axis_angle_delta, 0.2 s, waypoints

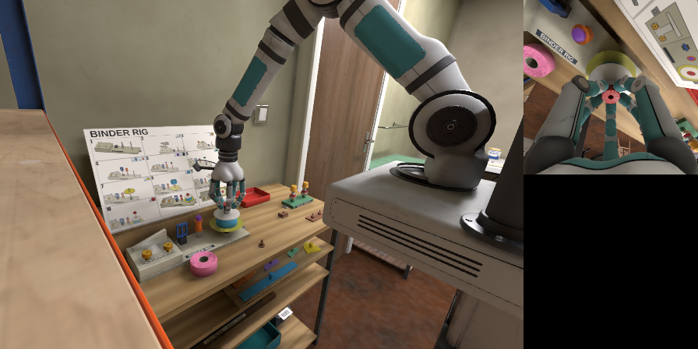R 548 143 115, 0 0 -100, -18 -98 0, 23, tips 0 -20 147, 19 -6 146, 11 16 146, -11 16 147, -19 -6 146. Base. Camera -32 563 458, 68 -66 -31, -68 -73 7

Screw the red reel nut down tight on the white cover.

position: 0.0 0.1 0.0; rotation: 0.01 -0.01 -1.00 26.5; gripper: 0.9; thumb: 0.0 0.3 -0.2; index: -0.4 0.1 -0.2; middle: -0.3 -0.4 -0.2; ring: 0.2 -0.5 -0.2; little: 0.5 0.2 -0.2
base: 0.0 0.0 0.0
